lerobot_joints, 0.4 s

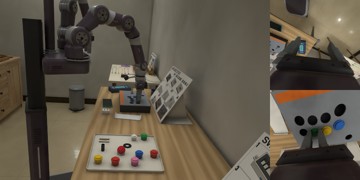R joints -9 43 46 69 -1 22 29, 460 -125 928, 0 0 -100, 33 94 0, 23. L joints 47 5 9 136 0 30 -46, 235 373 1169, 0 0 -100, 0 100 0, 94. Torso joints 881. Base. Camera -139 -1321 1380, 41 87 -28, 91 -41 7
{"right_j1.pos": -9.1, "right_j2.pos": 42.8, "right_j3.pos": 45.8, "right_j4.pos": 69.2, "right_j5.pos": -0.6, "right_j6.pos": 21.9, "right_j7.pos": 28.8, "right_grip.pos": 24, "left_j1.pos": 46.5, "left_j2.pos": 4.8, "left_j3.pos": 8.8, "left_j4.pos": 135.9, "left_j5.pos": -0.1, "left_j6.pos": 30.5, "left_j7.pos": -46.4, "left_grip.pos": 100, "t1.pos": 881.0, "forward.pos": 0.0, "left.pos": 0.0, "turn_left.pos": 0.0}

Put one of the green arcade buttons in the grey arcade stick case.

{"right_j1.pos": -9.0, "right_j2.pos": 42.6, "right_j3.pos": 45.6, "right_j4.pos": 69.2, "right_j5.pos": -0.7, "right_j6.pos": 22.4, "right_j7.pos": 28.9, "right_grip.pos": 40, "left_j1.pos": 46.5, "left_j2.pos": 4.9, "left_j3.pos": 8.9, "left_j4.pos": 135.8, "left_j5.pos": -0.1, "left_j6.pos": 30.4, "left_j7.pos": -46.4, "left_grip.pos": 100, "t1.pos": 881.5, "forward.pos": -0.2, "left.pos": 0.1, "turn_left.pos": 0.0}
